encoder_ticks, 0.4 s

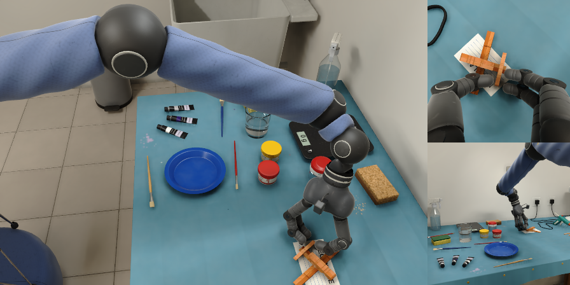R joints -64 132 -10 50 -60 57 -6, 575 -1005 19, -39 -4 -92, 2 100 -5, 18, tips 0 -21 159, 15 19 160, -15 19 160. Torso joints 520. Camera 77 -1113 817, 55 44 -71, 62 -79 -1
1319,3555,1939,2619,1370,2701,1981,18,0,-21,159,15,19,160,-15,19,160,520

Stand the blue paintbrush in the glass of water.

1391,3577,1893,2650,1344,2716,1951,17,0,-21,159,15,19,160,-15,19,160,521
